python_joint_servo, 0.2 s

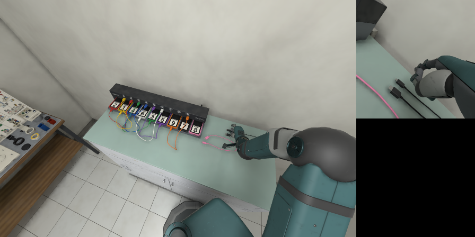R joints -43 43 120 -37 0, 463 399 53, 21 20 -96, 70 66 29, 0, tips 32 78 94, 29 109 122, 5 40 64. Torso joints 863. Base. Head 60 55. Camera -24 236 784, 29 50 -82, 87 -50 0
arm.servo_j([-0.754, 0.755, 2.093, -0.644, 0.000])
arm.gripper.move(0.000)
arm.move_thumb(0.032, 0.078, 0.094)
arm.move_index(0.029, 0.109, 0.122)
arm.move_middle(0.005, 0.040, 0.064)
torso.move(0.863)
base.move(0.000, 0.000, 0.000)
head.move(1.046, 0.959)

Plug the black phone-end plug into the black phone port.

arm.servo_j([-0.755, 0.758, 2.092, -0.652, 0.003])
